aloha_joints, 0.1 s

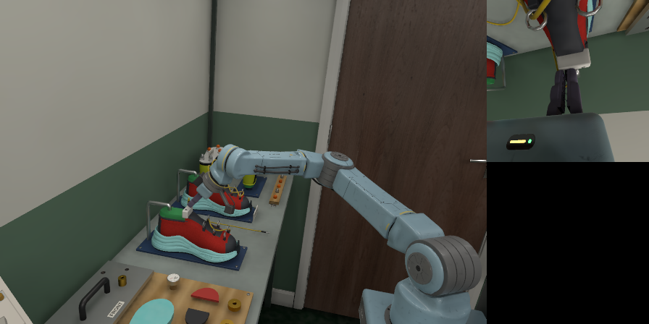R joints 60 81 97 95 97 -77 -118, 696 -171 159, 63 -1 -78, 1 100 0, 4. Torso joints 506. Camera 367 722 630, 19 -92 -33, -97 -22 7
[1.050, 1.409, 1.689, 1.659, 1.690, -1.336, -2.053, 0.06, 0.506]

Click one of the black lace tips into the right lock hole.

[1.051, 1.413, 1.691, 1.658, 1.691, -1.333, -2.066, 0.27, 0.506]
